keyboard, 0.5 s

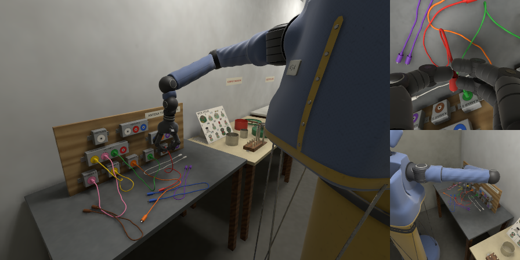R -163 439 975, -15 99 5, -94 -12 -33, 0, tips 0 -14 159, 15 4 160, -15 12 160. Base. Camera 610, 0 31 95, 100 0 0

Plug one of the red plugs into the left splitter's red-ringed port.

> a107 r13 s35 k1 q22 j2 thumb 0 3 -2 index 0 -2 -1 middle 0 -2 -1
